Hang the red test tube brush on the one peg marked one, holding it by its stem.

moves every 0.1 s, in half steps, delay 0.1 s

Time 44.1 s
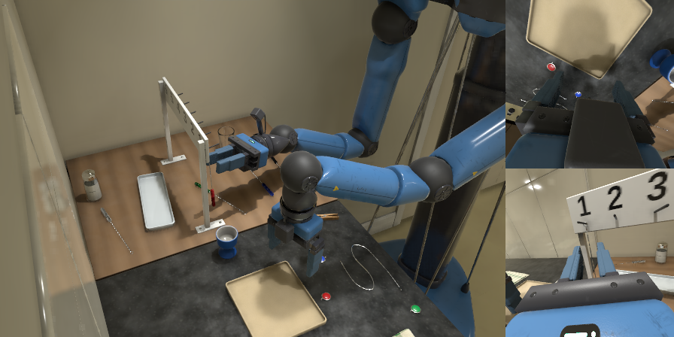C539 R478658453427484434433500574028e585696531 L522687409500600500430500571094e594652433

R558488526
R562488528
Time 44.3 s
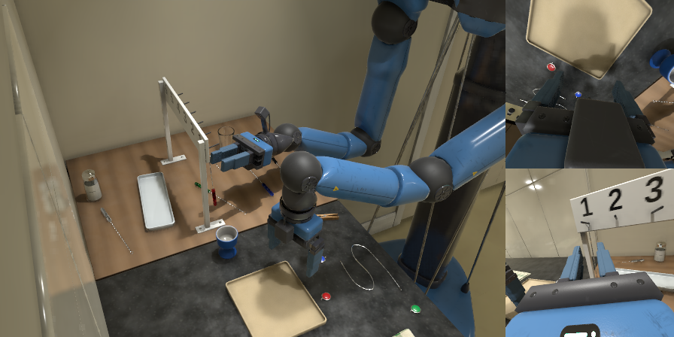C539 R482657455427484434433500574028e588696533 L522687409500600500430500571094e594652433

R552490525
R535492516
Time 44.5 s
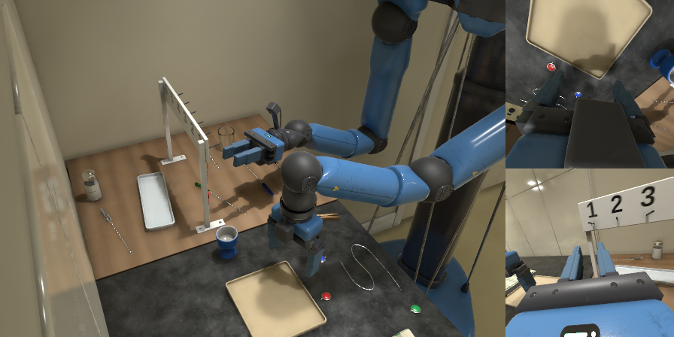C539 R487656458427484434433500574028e594696537 L522687409500600500430500571094e594652433

R515496507
hold
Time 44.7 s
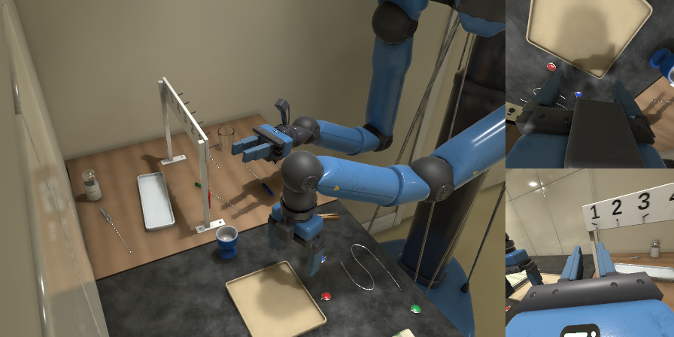C539 R493655460427484434433500574028e597696539 L522686409500600500430500571094e594652433

hold
hold
